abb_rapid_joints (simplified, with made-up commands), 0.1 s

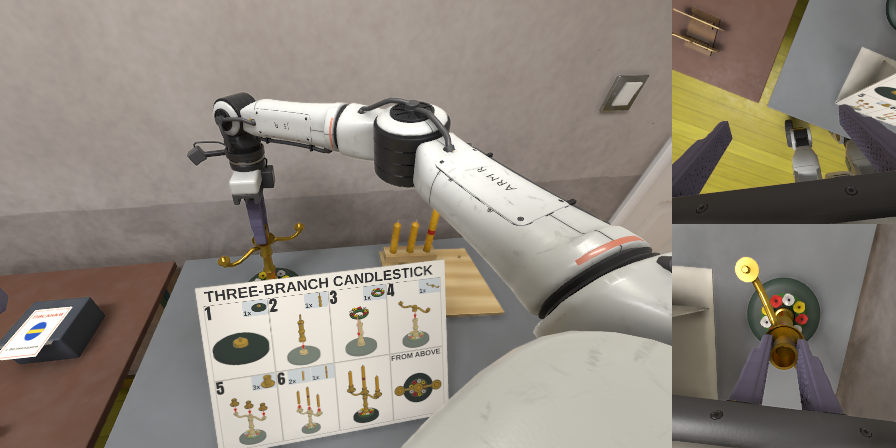R joints 97 20 -101 46 -79 88 147, 627 -222 204, 0 0 -100, 84 -54 0, 28. L joints 126 33 -105 86 -60 97 -128, 470 170 384, 0 0 -100, 0 -100 0, 128. Torso joints 374. Base. Head -38 37. Camera 138 -53 598, 63 -49 -60, -61 -79 0
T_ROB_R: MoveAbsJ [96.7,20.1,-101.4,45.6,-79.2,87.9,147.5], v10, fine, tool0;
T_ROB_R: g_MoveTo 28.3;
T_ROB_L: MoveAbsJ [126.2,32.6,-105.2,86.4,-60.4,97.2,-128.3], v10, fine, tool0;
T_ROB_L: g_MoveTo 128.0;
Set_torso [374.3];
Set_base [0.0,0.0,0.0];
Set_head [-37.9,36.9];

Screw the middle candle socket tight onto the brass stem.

T_ROB_R: MoveAbsJ [96.9,19.9,-102.0,45.4,-78.7,87.9,167.2], v30, fine, tool0;
T_ROB_R: g_MoveTo 43.3;
Set_base [0.1,0.0,0.0];
Set_head [-37.7,36.9];
